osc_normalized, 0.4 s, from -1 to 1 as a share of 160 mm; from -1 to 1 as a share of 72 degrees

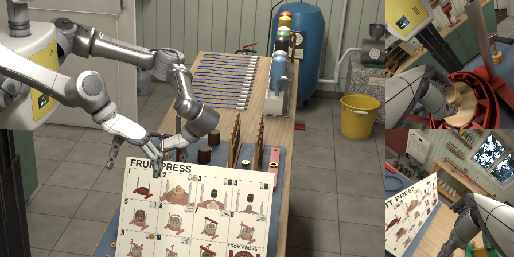R 536 -426 362, 0 0 -100, 100 0 0, 104, tips 9 -10 133, 25 112 135, 7 113 135, -11 113 131. L 538 -1 110, 0 0 -100, 100 0 0, 35, tips 14 -24 134, 26 -76 135, 7 -76 135, -11 -46 60. Base. Camera 898 -1660 1110, -15 88 -45, 98 18 2

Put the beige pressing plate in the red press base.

[0.000, 0.000, 0.000, 0.000, 0.000, 0.000, -1.00, 0.000, 0.000, 0.000, 0.000, 0.000, 0.000, 0.000, 0.000, 0.000, 0.000, 0.000, 0.000, 0.000, 0.000, 0.000, 0.000, 0.000, 0.000, 0.25, -0.015, 0.195, 0.051, 0.014, -0.106, 0.025, 0.001, -0.094, 0.035, 0.000, 0.000, 0.000, 0.000, 0.000, 0.000]
